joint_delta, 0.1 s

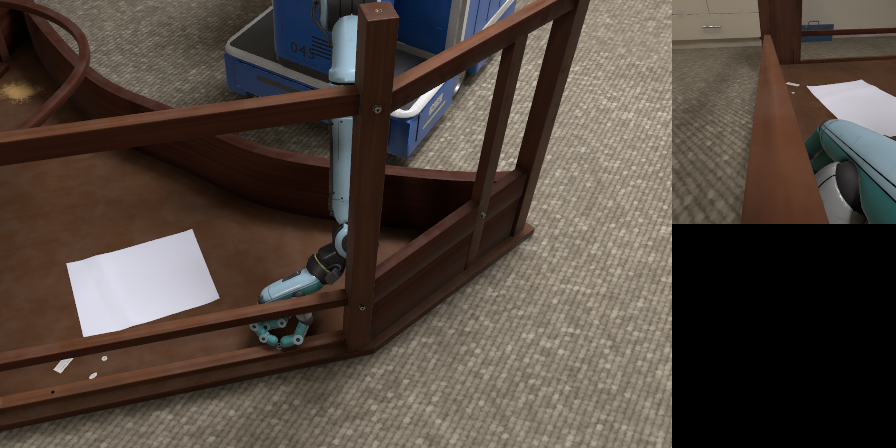R joints -34 112 10 29 93 -43 9, 971 312 43, 52 22 -82, 39 -92 0, 0, tips 21 43 129, 22 65 130, 8 54 74, -12 51 66, -26 50 60. Camera 1666 824 1287, -60 -34 -72, -51 86 2

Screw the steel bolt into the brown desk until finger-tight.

R503493510503479509508500t500499500i500501500m500500500r500499500l501500500
